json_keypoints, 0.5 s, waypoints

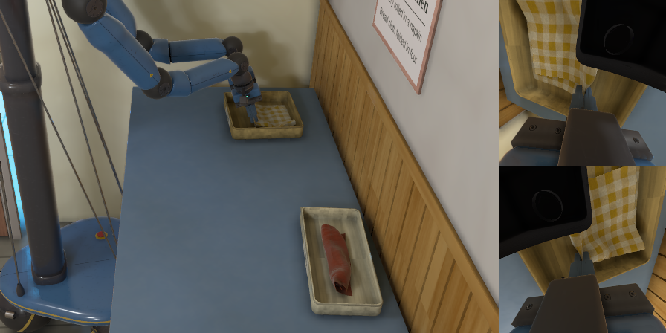R 634 -9 47, 30 -3 -95, 94 -12 31, 3. L 650 115 48, 31 -4 -95, -94 11 -31, 5. Base. Camera 3 -1876 1201, 26 78 -57, 96 -28 6
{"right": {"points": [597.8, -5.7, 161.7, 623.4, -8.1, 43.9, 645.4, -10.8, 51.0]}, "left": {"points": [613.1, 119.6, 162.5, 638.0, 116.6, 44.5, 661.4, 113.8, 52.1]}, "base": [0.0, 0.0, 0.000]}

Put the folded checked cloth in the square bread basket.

{"right": {"points": [588.5, -4.2, 150.0, 609.7, -6.8, 31.5, 628.9, -9.1, 36.7]}, "left": {"points": [603.3, 121.5, 150.1, 623.0, 119.2, 31.1, 646.0, 116.4, 37.4]}, "base": [-0.1, -0.6, 0.000]}
